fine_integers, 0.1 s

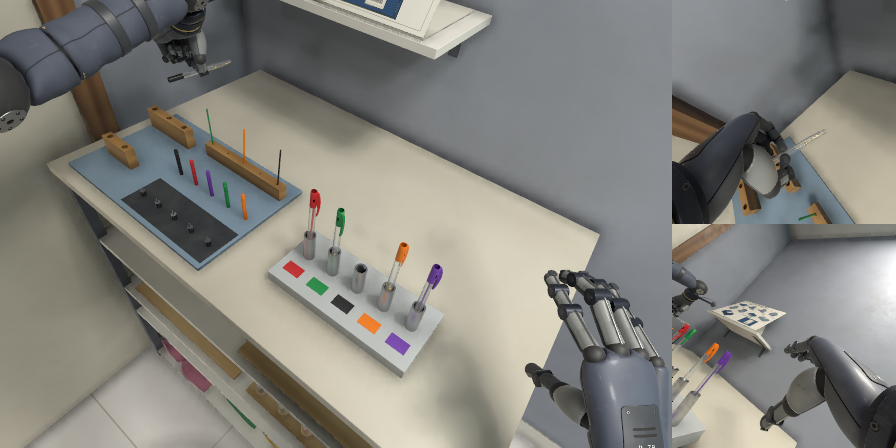R 541 -254 180, 67 60 -43, 32 29 90, 96, tips 15 -12 123, 21 106 124, 4 106 125, -13 107 122, -28 104 102. L 673 487 152, 10 -3 -100, -23 -97 1, 0, tips 18 -36 106, 19 -54 109, 7 -44 64, -10 -42 57, -22 -42 52. Base. Camera 214 -182 553, 58 38 -72, 61 -79 8
54080,-25359,18022,9534,21363,13522,9600,1497,-1207,12305,2110,10569,12422,395,10636,12531,-1254,10674,12161,-2816,10439,10221,67284,48704,15184,31000,-3606,1538,0,1816,-3559,10634,1877,-5362,10851,672,-4431,6436,-1029,-4230,5736,-2179,-4160,5211,0,0,0

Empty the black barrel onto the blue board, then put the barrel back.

54111,-25323,18018,9535,21368,13521,9600,1492,-1200,12307,2112,10562,12425,393,10631,12533,-1256,10666,12164,-2816,10434,10224,67534,49714,10775,31056,-3526,1564,20,1931,-3871,10522,1935,-5025,10678,671,-4439,6438,-1057,-4173,5718,-2139,-4161,5199,15,0,-1
